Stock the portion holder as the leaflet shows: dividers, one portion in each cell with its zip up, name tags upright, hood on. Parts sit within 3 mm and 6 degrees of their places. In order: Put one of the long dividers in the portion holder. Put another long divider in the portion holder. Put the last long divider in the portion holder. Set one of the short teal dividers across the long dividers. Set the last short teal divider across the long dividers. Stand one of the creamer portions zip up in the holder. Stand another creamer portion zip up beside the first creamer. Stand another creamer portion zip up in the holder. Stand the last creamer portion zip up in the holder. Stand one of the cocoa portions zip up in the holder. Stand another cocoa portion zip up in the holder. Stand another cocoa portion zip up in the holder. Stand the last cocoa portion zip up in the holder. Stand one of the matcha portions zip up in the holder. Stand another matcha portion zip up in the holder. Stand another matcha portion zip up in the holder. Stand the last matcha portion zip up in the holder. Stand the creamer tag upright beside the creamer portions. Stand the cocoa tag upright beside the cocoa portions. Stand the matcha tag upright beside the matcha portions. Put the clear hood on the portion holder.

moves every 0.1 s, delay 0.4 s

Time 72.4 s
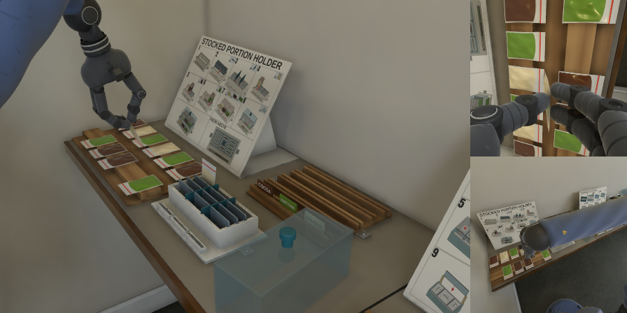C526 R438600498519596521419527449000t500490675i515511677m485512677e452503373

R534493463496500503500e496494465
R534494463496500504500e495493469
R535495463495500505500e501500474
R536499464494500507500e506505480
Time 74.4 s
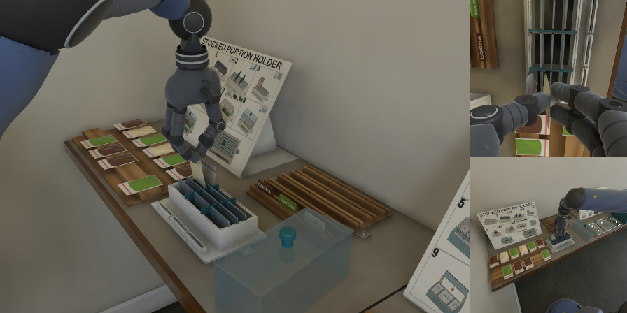C526 R480602455500600507415503447000t500490675i515511677m485512677e461509339

hold
hold
hold
hold
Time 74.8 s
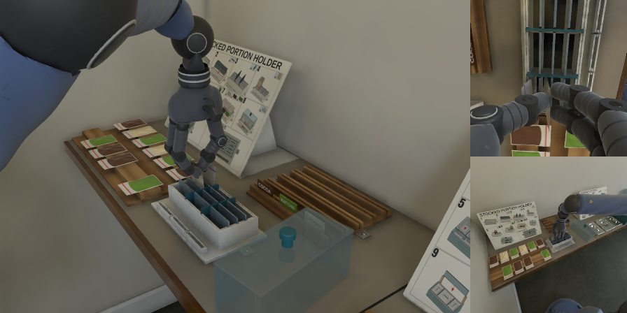C526 R480611456500600507415503447000t500490675i515511677m485512677e465512340

hold
R499499501
hold
R498498501
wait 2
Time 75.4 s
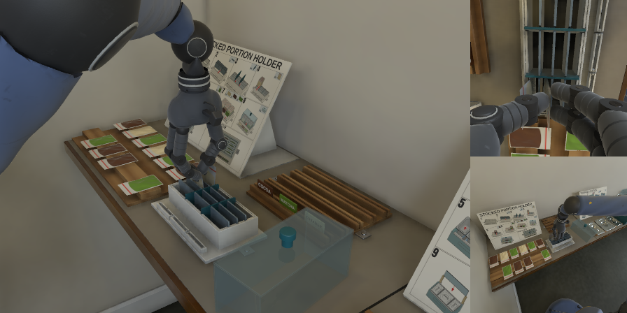C526 R480611456500600507415503447000t500490675i515511677m485512677e465512340

hold
Rt500502499i500498499m500498499
R497498501501500498500t500501500i500499500m500499500
R494495504504499488500t500498500i500502500m500502500
R493492508507498477500t500497500i500503500m500503500
R497490509509499476500i500503500m500503500
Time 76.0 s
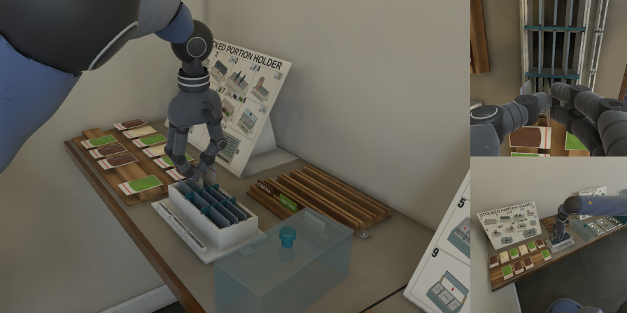C526 R480611456500600507415503447000t500490675i515511677m485512677e465512340

R504493508510500480500t500497500e492494487
R507496505507500489500t500496501i500502501e497498490
R505497503503500496500i500502501m500501501
R502497502t500497501m500501501
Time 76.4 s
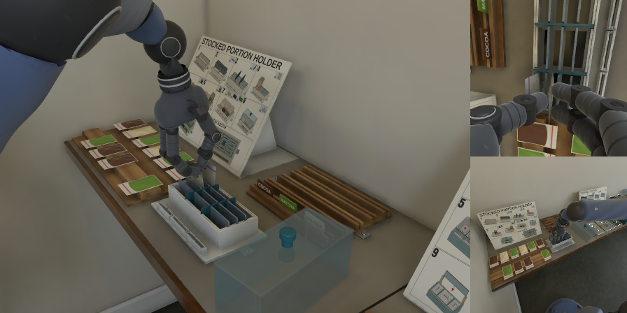C526 R479608459524596516420529447004t500487675i515513677m485514677e460508337

R500496501499500501500
R500488501495500508500i500501500m500501500
R499482505491500514500t500496500i500504500m500504500
R490486520491500513500t500487500i500513500m500512500
